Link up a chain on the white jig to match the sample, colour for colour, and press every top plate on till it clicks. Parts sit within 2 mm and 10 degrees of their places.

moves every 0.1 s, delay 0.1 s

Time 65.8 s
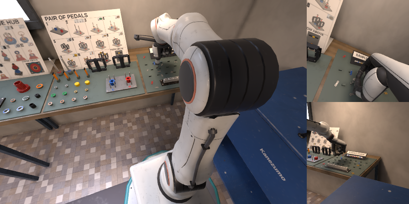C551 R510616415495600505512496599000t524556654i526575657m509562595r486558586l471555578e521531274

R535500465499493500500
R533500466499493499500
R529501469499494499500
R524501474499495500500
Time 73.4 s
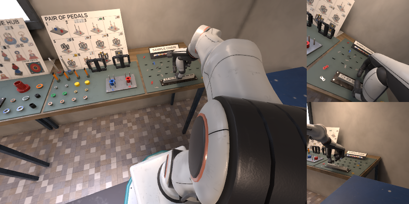C551 R528616387495600503485496599002t524549655i526585657m509562605r486557593l470556584e518533251

R459504478500485500500
R462507480499487501500
R471512486499490501500
R481514491499493501500
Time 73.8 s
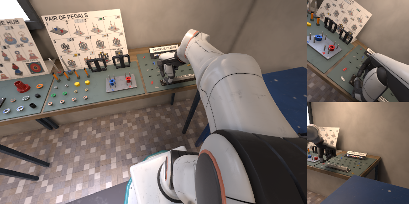C551 R512618378495600502466496594003t524549655i526585657m509562605r486557593l470556584e520534245

R490511495499496501500
hold
hold
hold
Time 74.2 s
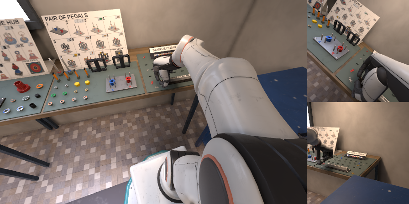C551 R509621377494600502461496592003t524549655i526585657m509562605r486557593l470556584e520534246

R495507498
R491513497
R491517497
R494516498
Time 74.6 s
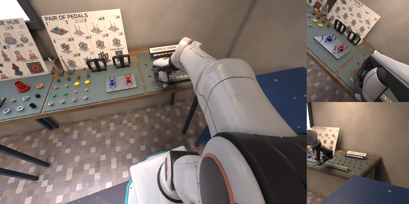C551 R507624376494600501461496592003t524549655i526585657m509562605r486557593l470556584e520534246

R497513499
R498509500
hold
hold
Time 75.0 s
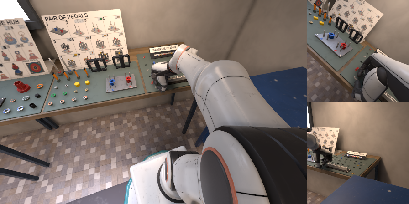C551 R506629376494600501461496592003t524549654i526584656m509562605r486557593l470556584e521533248

R498501499t500503500i500497500
R498499499t500505500i500495500
hold
Rt500503500i500495500
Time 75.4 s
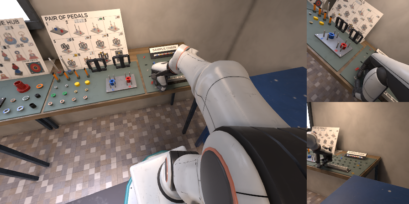C551 R506628376494600501461496592000t524553654i526581657m509561605r486557593l470556584e521533247

Rt500503500i500495500
Ri500495500
Rt500503500i500496500
Rt500500499i500498499
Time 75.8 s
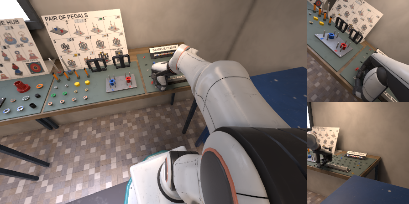C551 R506628376494600501461496592000t524555655i526576658m509561605r486557593l470556584e521533247

Rt501502498i501497497m500500497r500500497l500500497
Rm500499495r500500496l501500496
Rl501500498
Ri500499500l501500499
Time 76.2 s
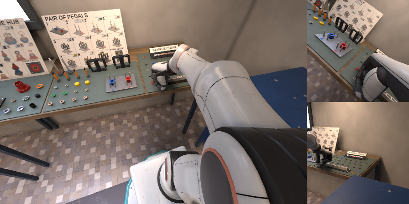C551 R506628376494600501461496592000t524555654i527575655m509561601r486557590l470556581e521533247

Rl501500499
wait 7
R499499500
R499496499
R498493499
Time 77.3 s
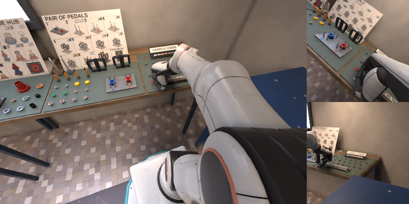C551 R506627376494600501461496592000t525556653i527575656m509560600r486557589l471556580e521534247

R498491499l500499499
R498490500
R498491500
R498493499l500499499
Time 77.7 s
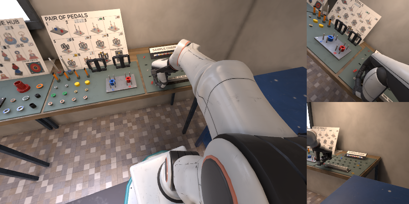C551 R506623376494600502461496592000t525556653i527575656m509560600r486557589l470555580e521534245

R498494499
hold
hold
hold
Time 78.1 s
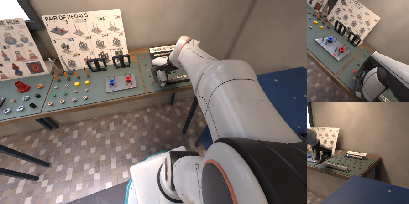C551 R506621376494600502461496592000t525556653i527575656m509560600r486557589l469554579e521534245

R504493503
R512486507500499500500
R523488513500498500500
R533495518499498500500
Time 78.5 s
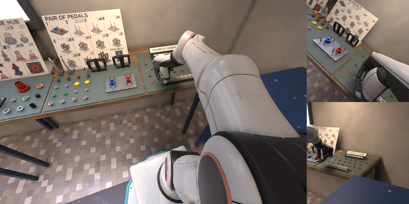C551 R512617379494600502459496591000t525556653i527575656m509560600r486557589l469554579e519533248

R541498523499497500500
R543500525500497500500
R541501523500498499500
R535501519500498499500
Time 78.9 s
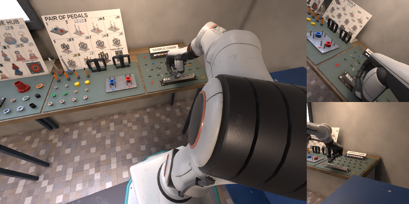C551 R530616389493600500456497590000t525556653i527575656m509560600r486557589l469554579e520531264

R527501515
R519501510
R509501505
hold
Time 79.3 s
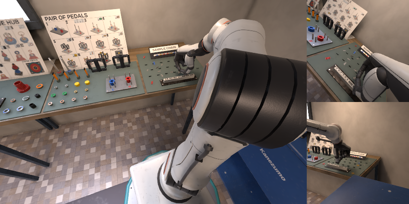C551 R539616394493600500454497589000t525556653i527575656m509560600r486557589l469554579e523531271

hold
hold
R497504494502500496500
R496508490503501494500
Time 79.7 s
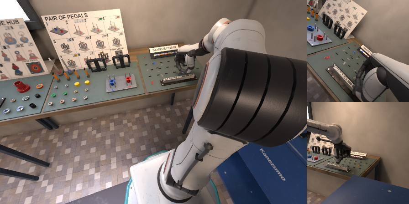C551 R539617394496600501454497589000t525556653i527575656m509560600r486557589l469554579e522531270

R495510489504501493500
R497511492503501494500
R498509496
R498506499
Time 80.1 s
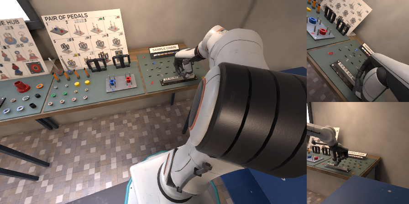C551 R539621391503600505456496590000t525556653i527575656m509560600r486557589l469554579e520531264

hold
R498502499
hold
hold
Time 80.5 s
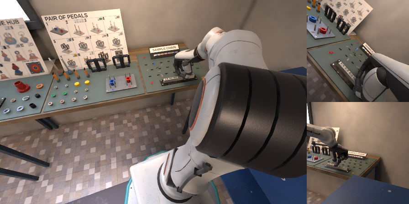C551 R539622391503600505456497589000t525556653i527575656m509560600r486557589l469554579e520531264

R499502499
hold
hold
Rl501500499
